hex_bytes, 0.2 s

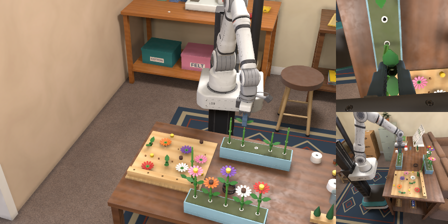R 305 1067 1406, 0 100 1, -32 1 -95, 14. Base. Camera 1279, -2 58 81, 100 3 0

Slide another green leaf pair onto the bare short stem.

80878E8A4800800800E99800800800
